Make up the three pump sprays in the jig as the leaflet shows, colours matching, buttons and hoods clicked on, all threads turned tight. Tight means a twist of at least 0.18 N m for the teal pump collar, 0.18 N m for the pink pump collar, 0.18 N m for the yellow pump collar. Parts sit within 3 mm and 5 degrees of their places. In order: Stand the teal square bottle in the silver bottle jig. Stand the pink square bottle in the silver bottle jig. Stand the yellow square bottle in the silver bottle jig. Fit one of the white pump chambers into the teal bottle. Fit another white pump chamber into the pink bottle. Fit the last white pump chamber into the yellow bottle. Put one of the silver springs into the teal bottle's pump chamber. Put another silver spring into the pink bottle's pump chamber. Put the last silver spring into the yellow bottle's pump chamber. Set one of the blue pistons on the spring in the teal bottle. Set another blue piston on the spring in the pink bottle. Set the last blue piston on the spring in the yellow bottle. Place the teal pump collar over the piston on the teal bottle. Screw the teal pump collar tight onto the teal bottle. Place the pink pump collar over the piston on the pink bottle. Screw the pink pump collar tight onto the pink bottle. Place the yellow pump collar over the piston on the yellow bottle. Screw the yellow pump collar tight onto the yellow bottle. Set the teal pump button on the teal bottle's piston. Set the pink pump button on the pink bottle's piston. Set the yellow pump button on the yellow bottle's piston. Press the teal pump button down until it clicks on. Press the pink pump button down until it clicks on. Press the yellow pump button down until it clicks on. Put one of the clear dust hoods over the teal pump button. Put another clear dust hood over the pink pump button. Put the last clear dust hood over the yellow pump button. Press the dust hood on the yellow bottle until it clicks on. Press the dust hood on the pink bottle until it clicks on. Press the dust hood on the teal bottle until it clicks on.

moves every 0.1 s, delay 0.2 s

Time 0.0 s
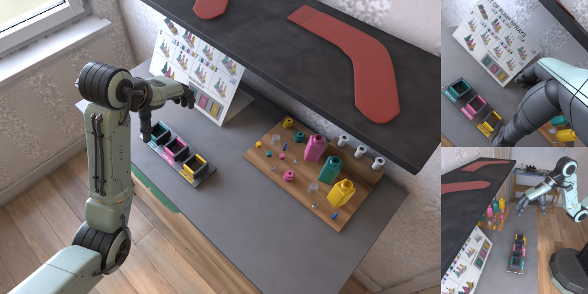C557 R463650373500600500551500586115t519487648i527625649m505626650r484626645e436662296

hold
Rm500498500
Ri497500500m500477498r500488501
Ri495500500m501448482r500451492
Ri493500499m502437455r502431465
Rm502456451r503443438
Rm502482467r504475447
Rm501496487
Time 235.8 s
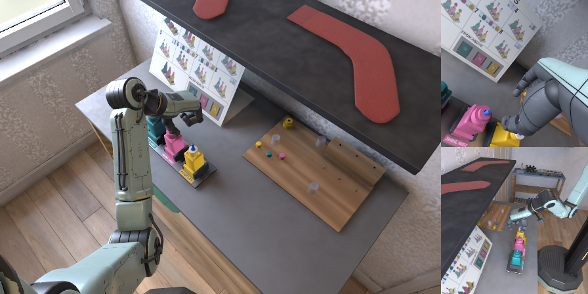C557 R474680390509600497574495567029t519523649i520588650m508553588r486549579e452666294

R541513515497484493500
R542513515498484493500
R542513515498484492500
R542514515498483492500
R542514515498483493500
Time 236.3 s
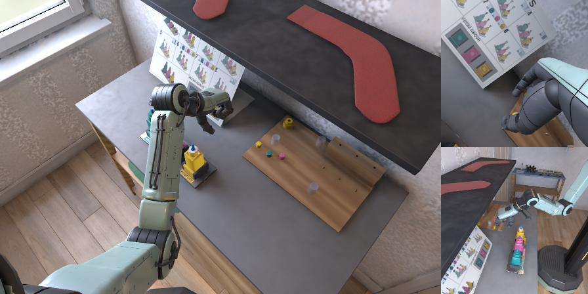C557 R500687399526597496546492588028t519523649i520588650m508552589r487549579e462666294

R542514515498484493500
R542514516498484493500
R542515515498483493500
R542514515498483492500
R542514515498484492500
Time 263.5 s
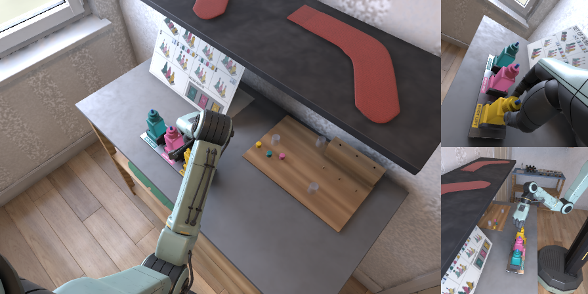C557 R477689375500600499464501593015t518531648i520579650m508553580r487550571e467671279

R500500500500538500500
R500500500500537499500
R500500500500536499500
R500501500500536499500
R500501500500537499500
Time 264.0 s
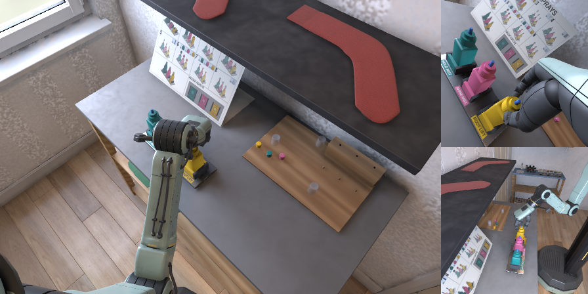C557 R477689375499600500542501591016t519531649i520579650m508553576r487551568e459674272

R500500500499539499500
R499500500499540499500
R499500500499537499500
R499500500499533500500
R500500500499521500500
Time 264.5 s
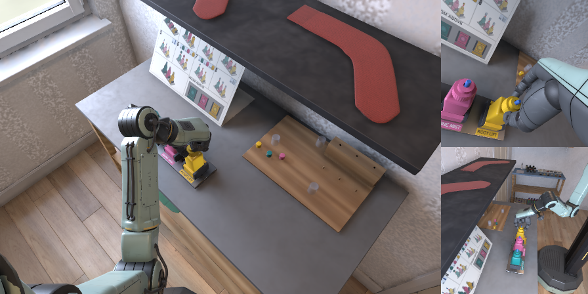C557 R477689375500600501591500541016t519531649i520579650m508553576r487551568e454671282

hold
hold
R500500499500498500500t503513497i502489497r500501500
R500500500500494500500t501505499i501496499
R500500500500485500500t499500500i499500500r500499500
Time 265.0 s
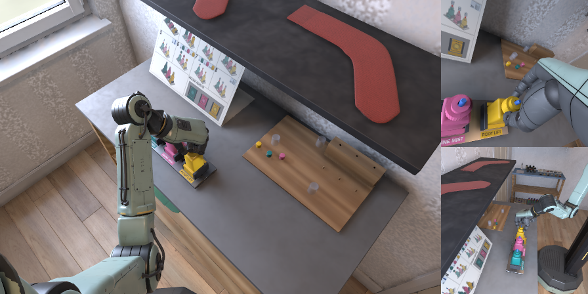C557 R477689375500600500597500524016t519531649i520579650m508553576r487551568e453670286

R500500500500477500500t500499500i499500500r500499500
R500500500500469500500i500500499
R500500500500463500500t500499500i500500499
R500500500500461500500t500497500i500502500
R500500500501462500500t499496500i499503501
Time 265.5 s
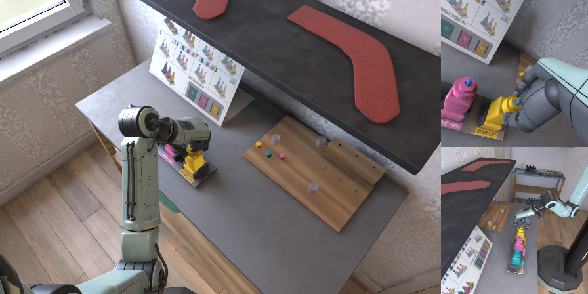C557 R477689375500600499575500566019t520530649i520581649m508553576r487551568e456673276

R500500500501463501500m500500501r500500501
R500500500500463501500t500499500i500501500m500499504r500499504
R500499500500463501500i500501500m500499508r500499506
R500499500501463501500m500499509r500499507
R500500500500462501500m500500504r500499507
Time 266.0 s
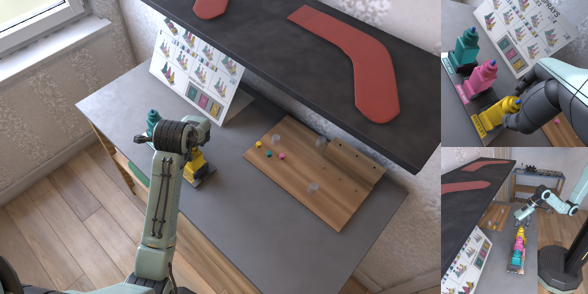C557 R477689375500600499513501599023t519526649i520584650m508552581r487550572e461674272

R500500500500462500500m500500503r500499505
R500500501500461501500m500500503
R500500500499458501500r500500501
R500500500499458501500m500500503r500500501
R500500500500462501500
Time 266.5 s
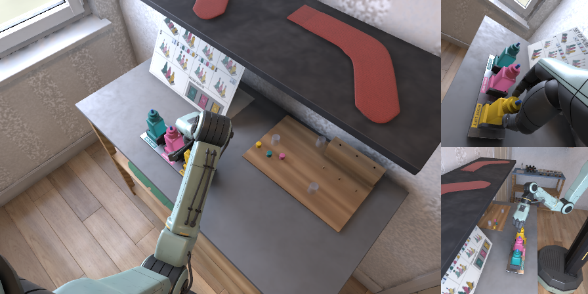C557 R477689375501600500442500581023t519526649i520585650m508552588r487548579e469670282

R500499500500470501500m499501501
R500499500499484500500
hold
hold
R500499500500498500500t501501500i500499500
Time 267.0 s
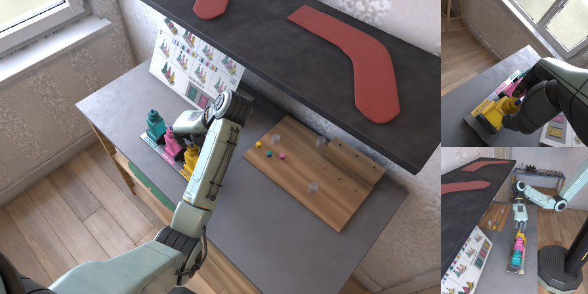C557 R477689375500600500413500548024t519526649i520585650m508552589r487548580e474665292

R500500500500496500500t500505500i500495500
R500500500500496500500t500505500
R500500500t500505500i500494500
R500500500500501500500t500504500i501494500
R500500500500502500500t500503499i500496499
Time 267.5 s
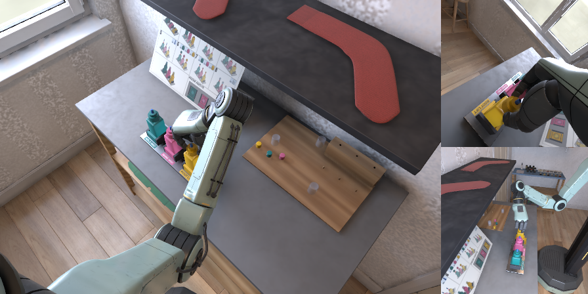C557 R477689375500600500410500544018t519530649i520581650m508552589r487548580e475664293

R500500499500503500500t501508498i501491498m500500498r500500498
R500500500500506500500t501514496i502486496m501500496r500500496
R501500500500516500500t501515496i502485496
R501500500500528500500t501516496i502484496m500500496r500500496
R500500499500536500500m500500496r500500497
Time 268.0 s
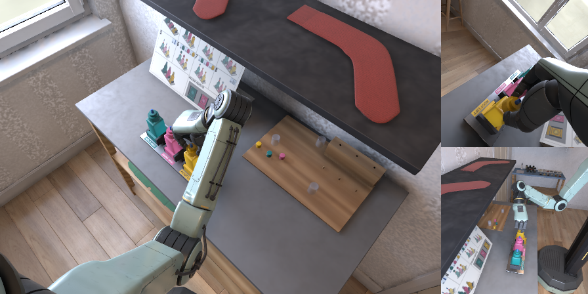C557 R477689375500600500417500556015t519532648i520579650m508553586r487548576e474666290

R500500499500541500500m500500496r500500497
R500500500500542500500m500500496r500501497
R500500500500540499500
R500500500500538499500m500500496r500501497
R500500500501537499500
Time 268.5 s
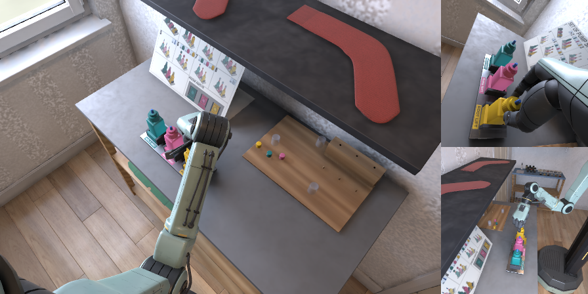C557 R477689375500600499477501597015t519532648i520579650m508553580r487549571e465673276

R500501499501537499500m500501497r500501497
R500501499500537499500
R500500500499537499500
R500500500499537500500t502516497i502485496r499501499
R500500500500538500500
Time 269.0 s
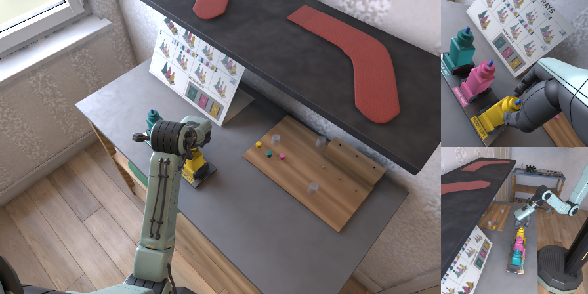C557 R477689375500600500539500592016t519532648i520579650m508554576r487550568e459674271

R500500500500539499500
R499501500499538499500
R499501500499536500500
R500500500499530500500
R500500500499516500500
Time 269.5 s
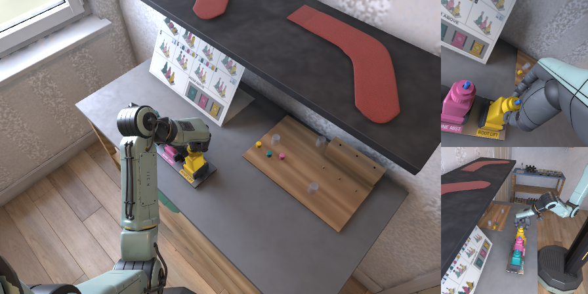C557 R477689375499600501593500537016t519532649i520579650m508554576r486551567e454671282

hold
R500500499499500500500
hold
hold
R500500500500498500500t502511498i502490498
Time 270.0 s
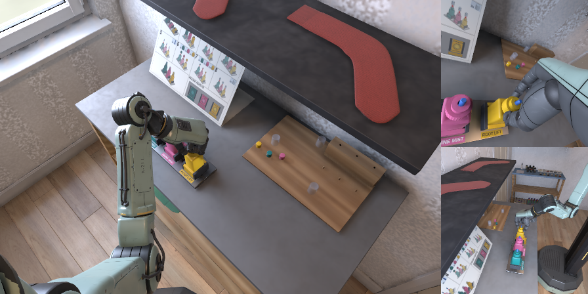C557 R477689375500600500597500523016t519532649i520579650m508554576r486551567e453670286

R500500500500494500500t500502500i500498500
R500500500500486500500t500499500i500501500
R500500500500477500500
R500500500500469500500t499499500
R500500500500463500500i500501500
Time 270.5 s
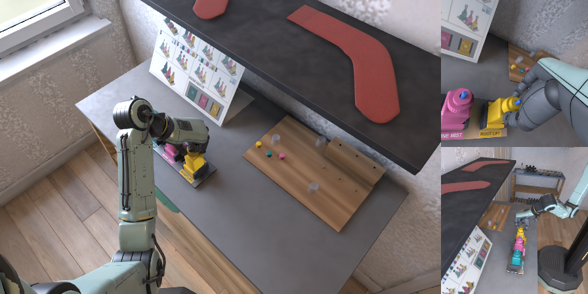C557 R477689375500600500592500538018t519530649i520581651m508554576r486551567e454670284

R500500500500461500500t500496500i500503500
R500500500501462500500t500495499i499506499m500499505r500498505
R500500500501463501500t500497499i499504499m500499507r501499506
R500500500500463501500m500500507r500500508
R500499500500463501500t500501500m500500507r500499507
